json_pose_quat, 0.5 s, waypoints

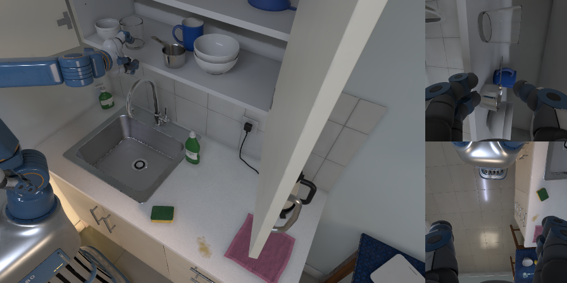R 304 60 593, 0 0 -100, 0 100 0, 115, tips 0 -72 116, 15 70 117, -15 70 117. L 142 578 658, -24 94 -25, -10 23 97, 45, tips 0 34 116, 16 -33 117, -15 -33 117. Camera 806 100 1112, -38 56 -74, 79 60 5
{"right": {"position": [0.304, 0.060, 0.593], "rotation": [0.000, 0.000, -1.000, 0.000], "gripper": 0.115, "thumb": [0.000, -0.072, 0.116], "index": [0.015, 0.070, 0.117], "middle": [-0.015, 0.070, 0.117]}, "left": {"position": [0.142, 0.578, 0.658], "rotation": [0.067, 0.114, -0.783, -0.608], "gripper": 0.045, "thumb": [0.000, 0.034, 0.116], "index": [0.016, -0.033, 0.117], "middle": [-0.015, -0.033, 0.117]}}

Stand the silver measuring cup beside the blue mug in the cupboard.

{"done": true}
